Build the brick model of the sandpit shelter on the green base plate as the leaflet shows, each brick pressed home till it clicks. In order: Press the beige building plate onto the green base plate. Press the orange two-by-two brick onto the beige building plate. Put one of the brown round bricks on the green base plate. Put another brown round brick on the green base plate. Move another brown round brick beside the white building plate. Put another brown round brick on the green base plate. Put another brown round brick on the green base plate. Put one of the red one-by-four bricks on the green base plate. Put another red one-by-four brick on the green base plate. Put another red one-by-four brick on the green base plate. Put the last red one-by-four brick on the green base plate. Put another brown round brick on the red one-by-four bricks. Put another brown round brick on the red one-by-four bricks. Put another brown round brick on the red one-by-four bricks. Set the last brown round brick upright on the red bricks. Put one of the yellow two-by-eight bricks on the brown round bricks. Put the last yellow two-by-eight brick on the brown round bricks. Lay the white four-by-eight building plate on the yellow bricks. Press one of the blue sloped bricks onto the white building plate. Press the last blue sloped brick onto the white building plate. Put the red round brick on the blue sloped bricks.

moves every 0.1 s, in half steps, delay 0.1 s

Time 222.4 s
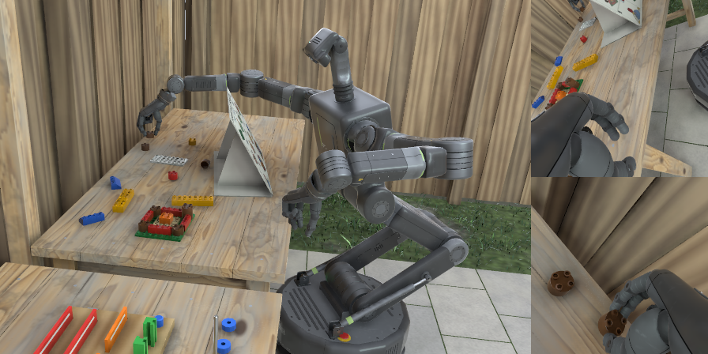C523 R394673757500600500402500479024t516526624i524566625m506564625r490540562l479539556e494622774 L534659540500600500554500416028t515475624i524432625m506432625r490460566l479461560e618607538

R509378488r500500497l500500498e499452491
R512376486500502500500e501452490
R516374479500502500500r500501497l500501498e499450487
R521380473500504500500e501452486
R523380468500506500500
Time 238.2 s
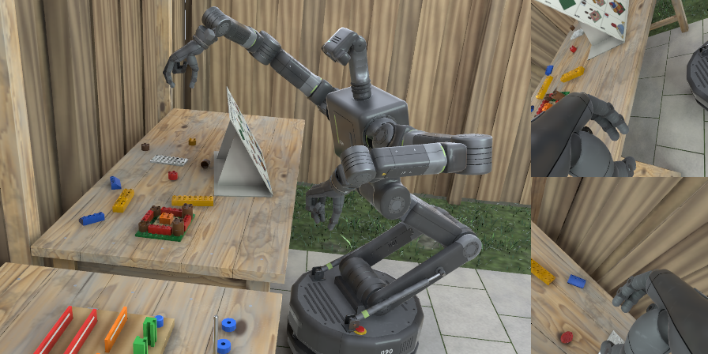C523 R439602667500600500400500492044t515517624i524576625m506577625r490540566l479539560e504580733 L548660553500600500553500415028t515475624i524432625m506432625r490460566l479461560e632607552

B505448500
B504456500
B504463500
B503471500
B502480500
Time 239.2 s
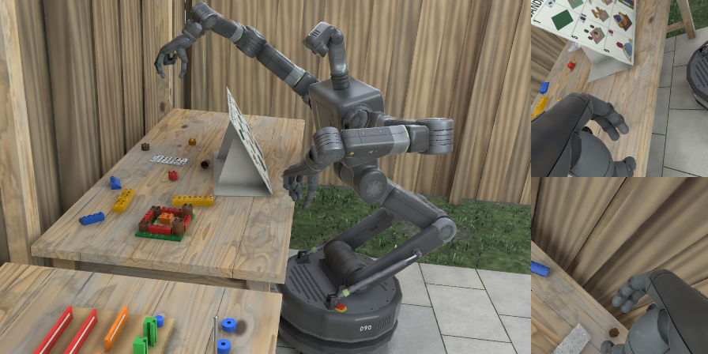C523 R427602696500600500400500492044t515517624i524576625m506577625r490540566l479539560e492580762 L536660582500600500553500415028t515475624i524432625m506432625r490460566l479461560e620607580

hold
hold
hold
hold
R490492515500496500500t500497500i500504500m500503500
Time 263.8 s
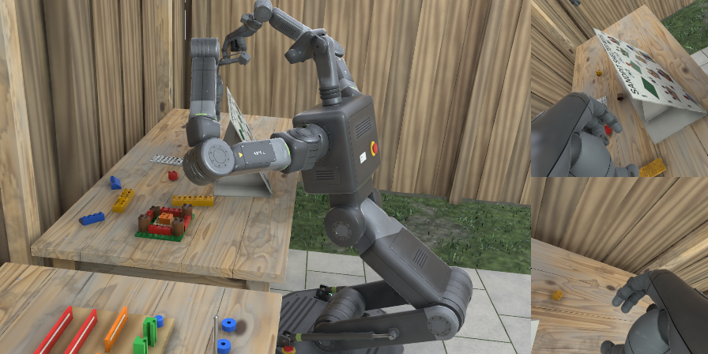C523 R476598762500600500412500547044t515517624i524576625m506576626r490540566l478540559e567587762 L472611617511599500506500400029t515484624i515424625m506456574r490459566l479461559e475618538

L451508606501508495500
L452512607501508495500
L454516606500508493500
L457518607500510493500e458500590
L461522607500510493500e465498590
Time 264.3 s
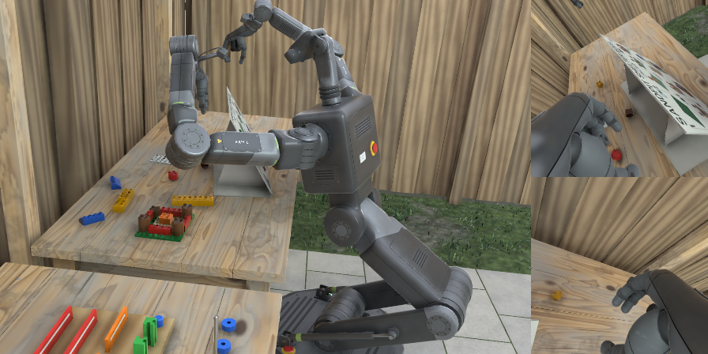C523 R476598762500600500412500547044t515517624i524576625m506576626r490540566l478540559e567587762 L460614643518598499499499400029t515484624i515423625m506456574r490460566l479461560e459617560

L464526608500510493500
L469532609502510492500
L473540607502510492500
L480548603499510491500
L485556600499510491500
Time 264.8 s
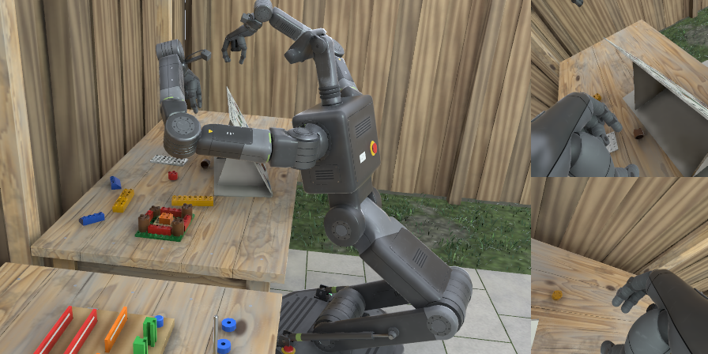C523 R476598762500600500412500547044t515517624i524576625m506576626r490540566l478540559e567587762 L452622670525597498490500401029t515484624i515423625m506456574r490460566l478461560e452618583

L491566594499512491500
L497576585500510493500
L502586573500510493500
L503596561500508496500
L505600548500506496500
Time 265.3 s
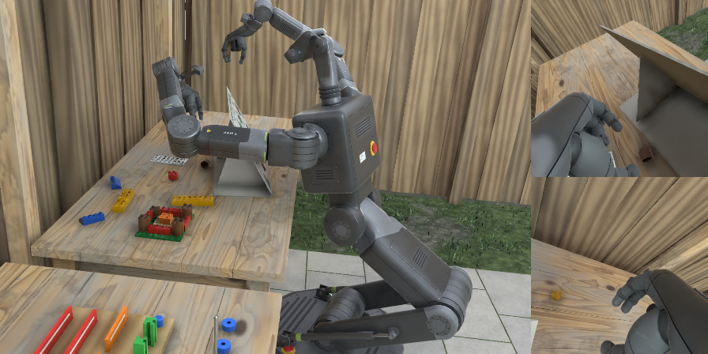C523 R476598762500600500412500547044t515517624i524576625m506576626r490540566l478540559e567587762 L450640691532595494481500402029t515484624i515423625m506456574r490460566l478461560e452625603

L505598532501504497500
L506586518
L504570507
L503544501500500500500
L499522498
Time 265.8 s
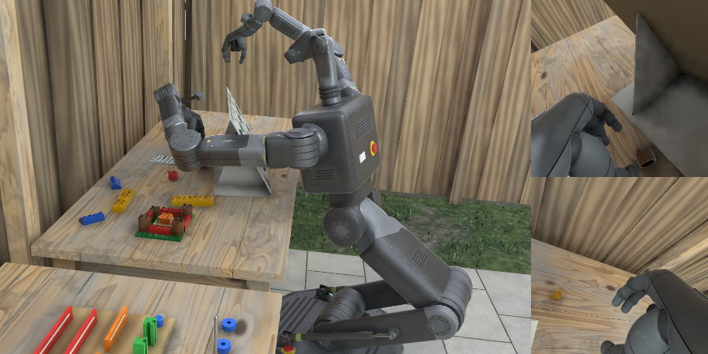C523 R476598762500600500412500547044t515517624i524576625m506576626r490540566l478540559e567587762 L451662698533594493478500402029t515484624i515423625m506456574r490460566l478461560e453638608

hold
L501498497
hold
hold
R501498497
hold
L500498496
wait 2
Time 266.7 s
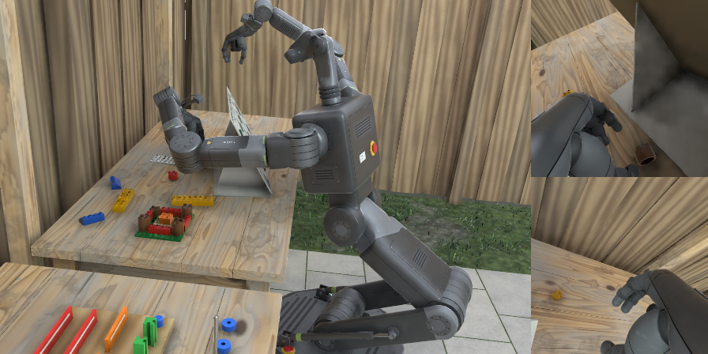C523 R476598762500600500412500547044t515517624i524576625m506576626r490540566l478540559e567587762 L451663697533594492478500402029t515484624i515423625m506456574r490460566l479461560e453639608

hold
L509520499500496500500e500508493
L516540500500494500500e501520486
L521556499e502530485
L520550498
L516540495
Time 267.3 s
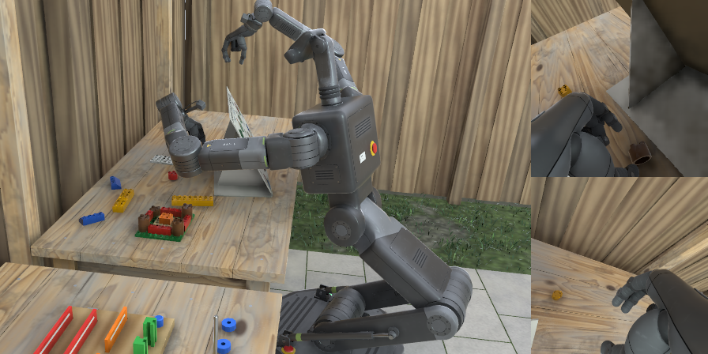C523 R476598762500600500412500547044t515517624i524576625m506576626r490540566l478540559e567587762 L453670698534594493481500402029t515484624i515423625m506456574r490460566l478461560e453642606

L513528495
L509516495
L505510497
hold
hold
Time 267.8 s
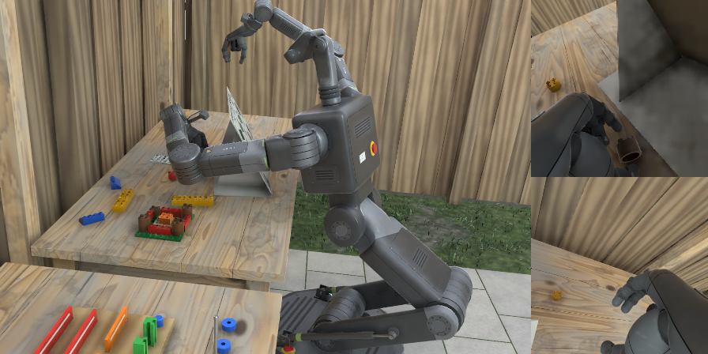C523 R476598762500600500412500547044t515517624i524576625m506576626r490540566l478540559e567587762 L456677697534594493481500402029t515484624i515423625m506456574r490460566l478461560e454647604

hold
Lt500497500i500502500
Lt500495500i500504500
Lt500495500i500504500
Lt500496500i500504500
Lt500497500i500504500
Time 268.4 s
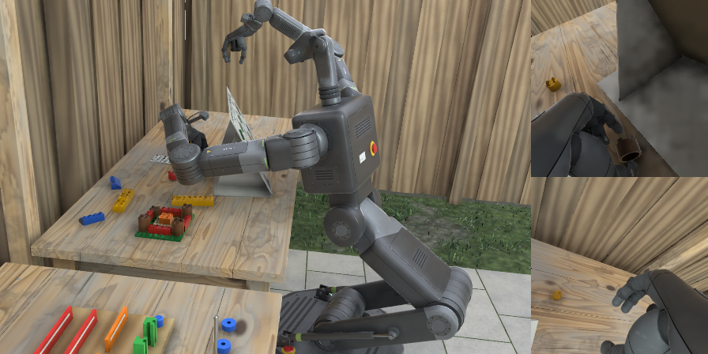C523 R476598762500600500412500547044t515517624i524576625m506576626r490540566l478540559e567587762 L456677697534594493481500402023t515479624i515426625m506456574r490460566l478461560e454647604

Lt500497500i500504500
Lt500497500i500504500
Lt500497500i500504500
Lt500497500i500504500
Lt499497500i499504500
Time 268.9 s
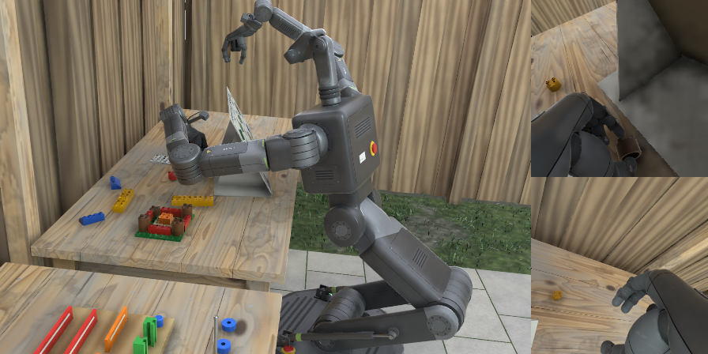C523 R476598762500600500412500547044t515517624i524576625m506576626r490540566l478540559e567587762 L456677697534594493481500402016t516475624i516432625m506456574r490460566l478461560e454647604

Lt500497500i500504500
Lt500496500i500505500
Li500505500
Lt500499500i500502500
Lt500495499i501506498m500500499r500500499l500500499
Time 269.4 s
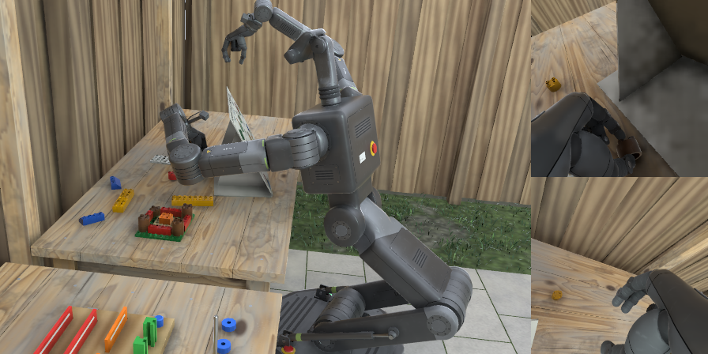C523 R476598762500600500412500547044t515517624i524576625m506576626r490540566l478540559e567587762 L456677697534594493481500402011t515472624i515436626m506456574r490460566l479461560e454647604

Lt501490497i502511496m500500497r500500497l501500497
Lt501488496i502512496
Lt501488497i502511497m500500497r500500497l501499497
L502498499i501510497m500500497r500500497
Lm500500497r500500497l500500498
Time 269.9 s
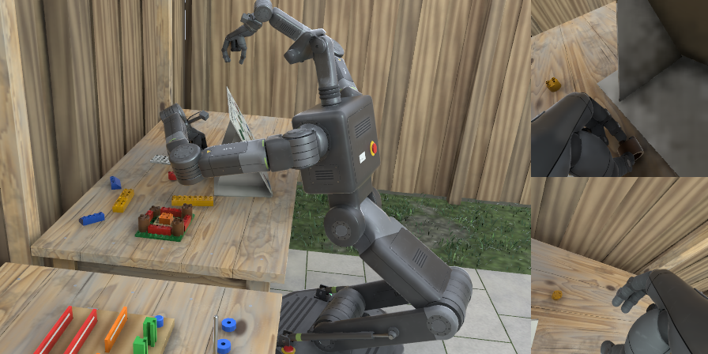C523 R476598762500600500412500547044t515517624i524576625m506576626r490540566l478540559e567587762 L456677697534594493481500402006t515469624i516440625m506456571r490460563l479460556e454647604

Lm500500497r500500497l500500498
hold
Lm500500497r500499497l500499498
hold
Lt501490497m500500497r500499498l500499498
L501492497
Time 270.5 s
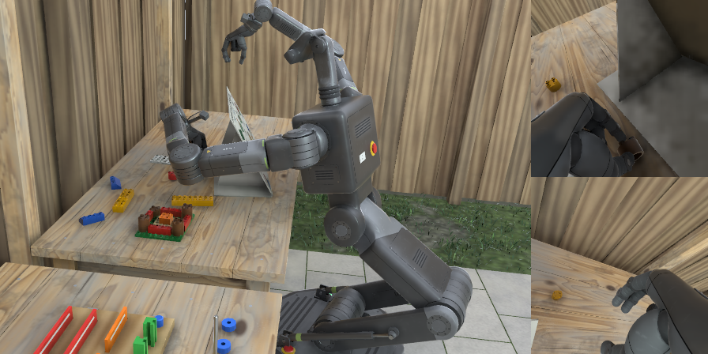C523 R476598762500600500412500547044t515517624i524576625m506576626r490540566l478540559e567587762 L456677697534594493481500402006t515469624i516440625m506456566r490459558l479459553e454647604

L501486497m500499498r499499498
L502474499
L502468499
L502474499
hold
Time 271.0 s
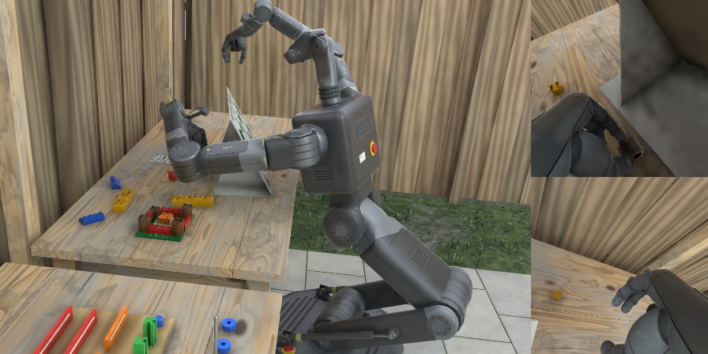C523 R476598762500600500412500547044t515517624i524576625m506576626r490540566l478540559e567587762 L456673697534594493481500402007t515469624i516440625m506455563r490458556l478459551e454645604

hold
hold
L500478496
L497460488500496500500
L489452462501484502500
L481462432500472500500e494486420
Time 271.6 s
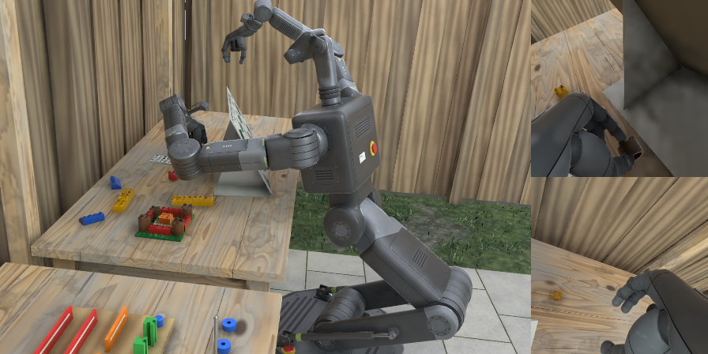C523 R476598762500600500412500547044t515517624i524576625m506576626r490540566l478540559e567587762 L456668696534594494482500402007t515469624i516440625m506455563r490458556l478459551e453643604

L471472408502464499500e499490392
L468480398502462499500e507492382
L468488398500460500500
L468492398500460500500
L468496398499460498500
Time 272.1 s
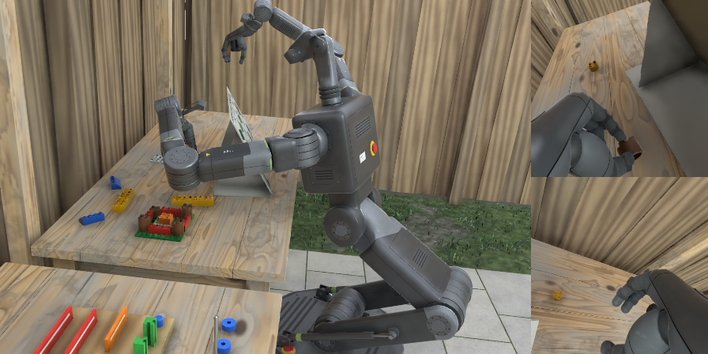C523 R476598762500600500412500547044t515517624i524576625m506576626r490540566l478540559e567587762 L448663675534594505513500401007t515469624i516440625m506455563r490458556l478459551e454641580

L469502397499460498500
L470510399500460500500
L472518402500460500500
L472530410500464500500
L476540424500470500500e548488428
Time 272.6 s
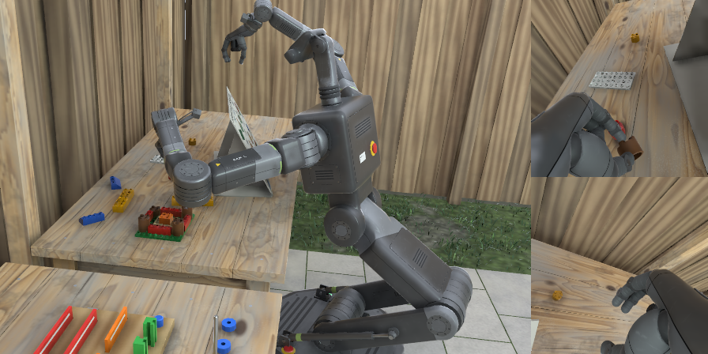C523 R476598762500600500412500547044t515517624i524576625m506576626r490540566l478540559e567587762 L440665651531594516545500411007t515469624i516440625m506455563r490458556l478459551e463639553

L485546446498480501500
L493542472498488501500
L499532491
L501522497500498500500
L502512499
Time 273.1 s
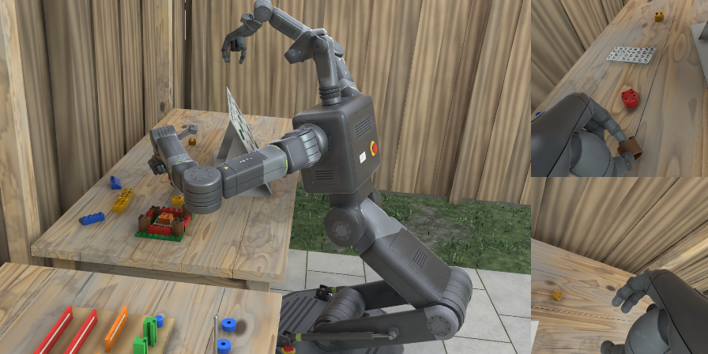C523 R476598762500600500412500547044t515517624i524576625m506576626r490540566l478540559e567587762 L437675642528594519556500417007t515469624i516440625m506455563r490458556l478459551e471638542

L502508499
hold
hold
L503498501
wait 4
L501498502
hold
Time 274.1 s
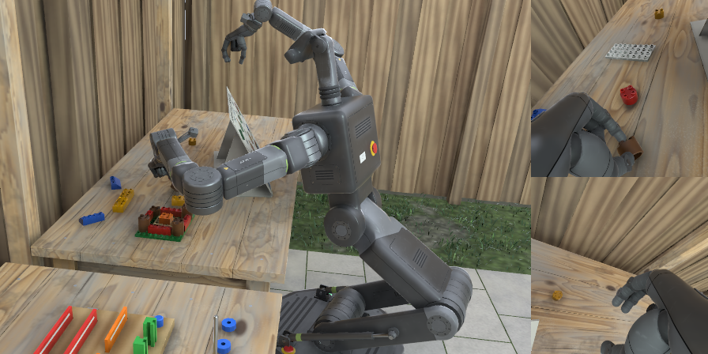C523 R476598762500600500412500547044t515517624i524576625m506576626r490540566l478540559e567587762 L437677642528594519556500417007t515469624i516440625m506455563r490458556l478459551e471639542

hold
hold
L503498501t500493498i501508497r500499500
L503500501t500497499i500503499
Lt500501500i500499500r500501500
Li500498500r500501500
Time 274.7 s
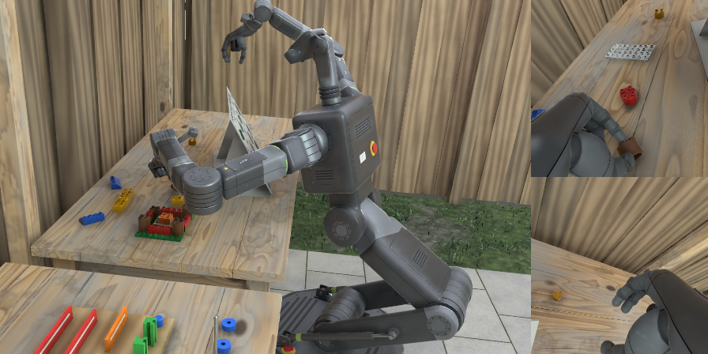C523 R476598762500600500412500547044t515517624i524576625m506576626r490540566l478540559e567587762 L437677642528594520556500417008t515470624i516440625m506455563r490457556l478459551e471639542

Lt500502500i500498500
L502496499t500502500i500498500
L498486497t500506500i499494500m500500502r500500501l500501501
L493470492t500514500i499488500m500499504r500501502l500501504
L487448489t500515500i499485500m500501506r500501506l500501503
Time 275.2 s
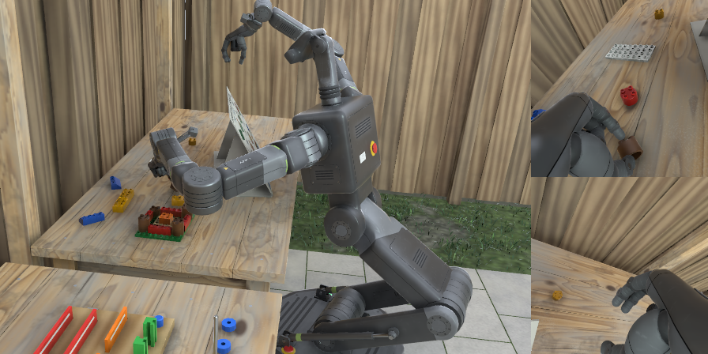C523 R476598762500600500412500547044t515517624i524576625m506576626r490540566l478540559e567587762 L437676642528594519556500417015t515475624i515434625m506455564r490459557l478459552e471639542

L483434487t500509500m500500506r500501504l501501506
L480426486m500501505l501501504
L482430485m500501504r500500502l501501504
L489452490m500501503r500500502
Lr500500502
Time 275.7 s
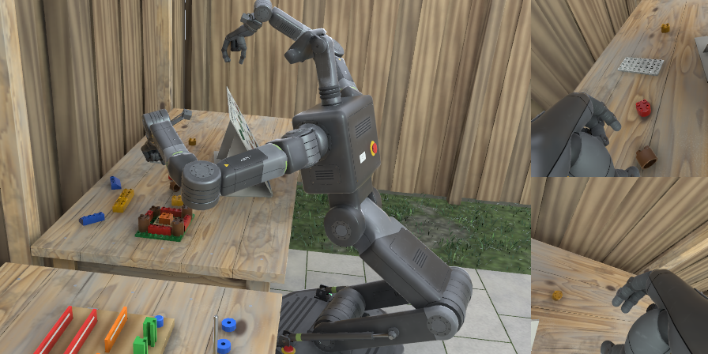C523 R476598762500600500412500547044t515517624i524576625m506576626r490540566l478540559e567587762 L432661639528594520556500417033t515487624i514421625m506456573r490460563l479461559e470636543

Li501499501r500500502
Lr500500502
Lr500500502
hold
hold
L501490502500506500500
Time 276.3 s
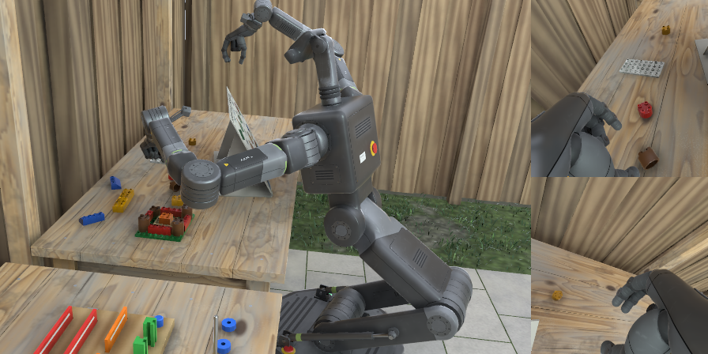C523 R476598762500600500412500547044t515517624i524576625m506576626r490540566l478540559e567587762 L432660639528594519556500417033t515487624i515420626m506456574r490460566l479461560e470635543

L502482503502514499500
L501480506502524499500
L501484506501530497500
L501488509501534497500
L501492509501538497500
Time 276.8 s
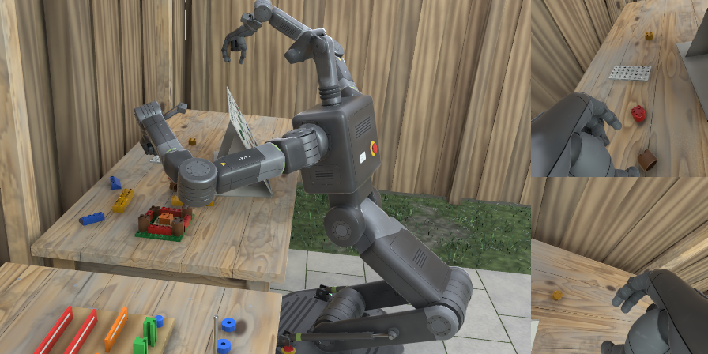C523 R476598762500600500412500547044t515517624i524576625m506576626r490540566l478540559e567587762 L432657640532593515542500409033t515487624i515420626m506456574r490460566l479461560e467636547

L502494511502540499500e473502541
L503496510500540500500
L503496510499540498500
L503498510499540498500
L502500511501538497500
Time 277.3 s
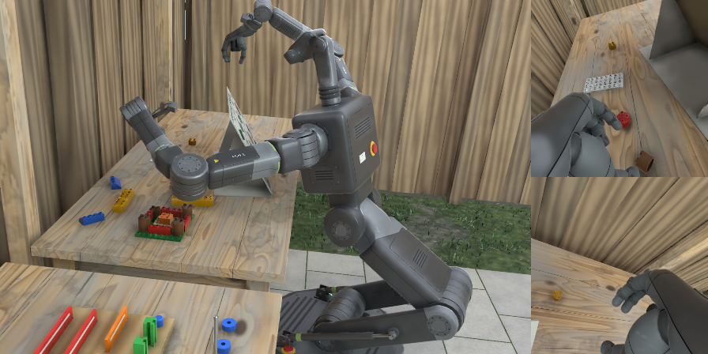C523 R476598762500600500412500547044t515517624i524576625m506576626r490540566l478540559e567587762 L432656641537593504510500401033t515487624i515420626m506456574r490460566l479461560e461637557

L502502511501538497500
L502502511499538498500
L503502510499540498500
L503504510499540498500
L503506510499540498500
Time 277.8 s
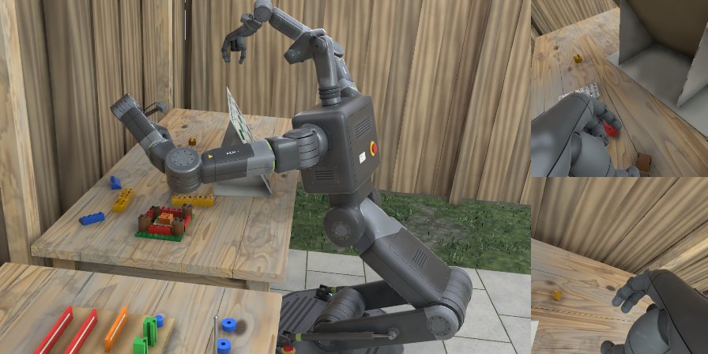C523 R476598762500600500412500547044t515517624i524576625m506576626r490540566l478540559e567587762 L433657644538592492478500403033t515487624i515420626m506456574r490460566l479461560e456637569

L503508510499540498500
L503508510499538498500e488490558
L503512510498540497500e490484557
L503514510499540498500e490478554
L505520509499536498500e491480547
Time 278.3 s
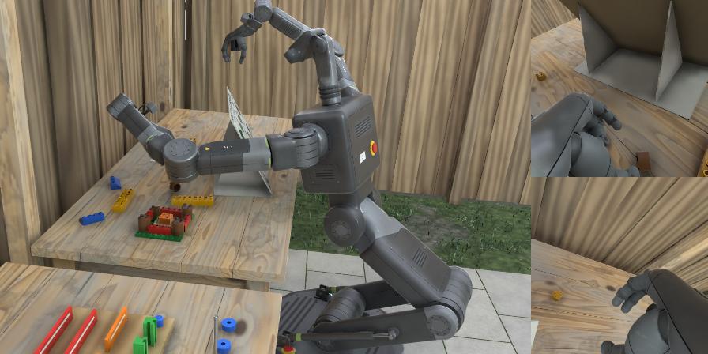C523 R476598762500600500412500547044t515517624i524576625m506576626r490540566l478540559e567586762 L433660645535591479447500415033t515486624i515420626m506456574r490460566l479461560e453636583

L504522507497532499500e495482543
L503526505497524499500e497486534
L502526503500518500500e498490524
L503518501e498494513
L502508499
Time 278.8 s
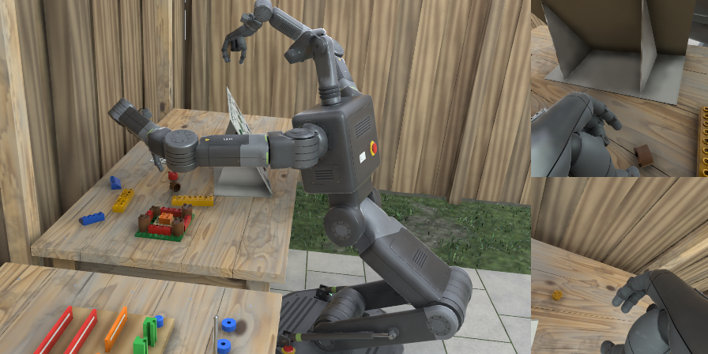C523 R476598762500600500412500547044t515517624i524576625m506576626r490540566l478540559e567587762 L433666647530591470430500429033t515486624i515420626m506456574r490460566l479461560e451632591

hold
hold
hold
L509518492
L516540484
L520554479
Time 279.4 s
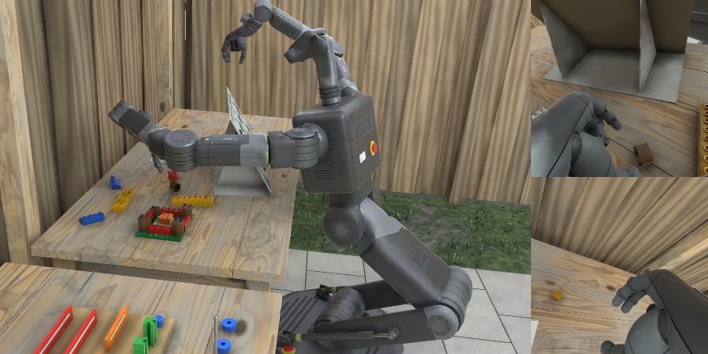C523 R476598762500600500412500547044t515517624i524576625m506576626r490540566l478540559e567586762 L433668647530591471430500429033t515486624i515420626m506456574r490460566l479461560e452632591

L519548482
L515538486
L513528490
L508514493
hold
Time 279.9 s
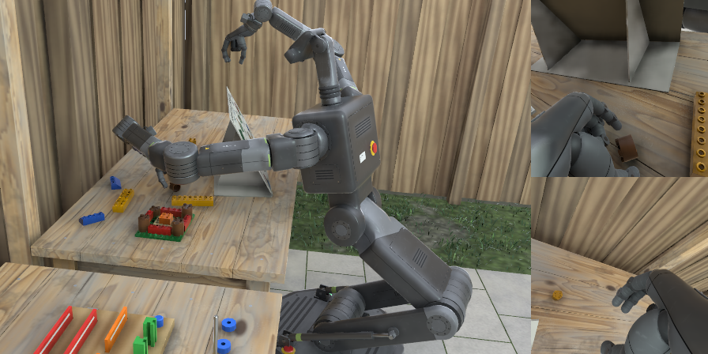C523 R476598762500600500412500547044t515517624i524576625m506576626r490540566l478540559e567586762 L437679643530591471430500429033t515486624i515420626m506456574r490460566l479461560e453638584

L502498499
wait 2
L502500499t500495501i500505500
L503502498
L503504498t500495500i500505499
Lt500496500i500506500
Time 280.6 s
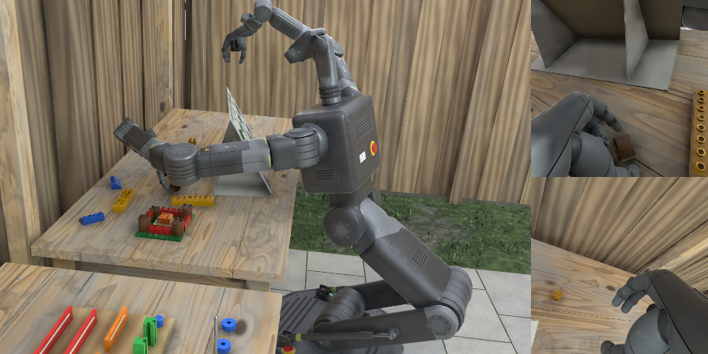C523 R476598762500600500412500547044t515517624i524576625m506576626r490540566l478540559e567586762 L437680643530591471430500429028t515483625i515423626m506456574r490460566l479461560e453639584

Lt500496500
Lt500496500i500505500
Lt500496500i500506500
Lt500495500i500506500
Lt500495500i500505500
